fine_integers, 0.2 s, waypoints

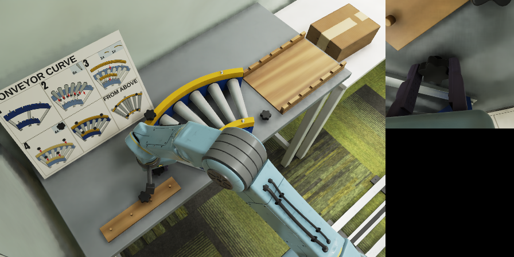R 612 163 14, 0 0 -100, 35 94 0, 37. Base. Camera 194 335 993, 40 -32 -86, -62 -78 0
61170,16324,1415,-5620,-30876,-1,3708,0,0,0

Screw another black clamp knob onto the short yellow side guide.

61056,16130,1437,-5636,-30893,-8,193,0,-8,2
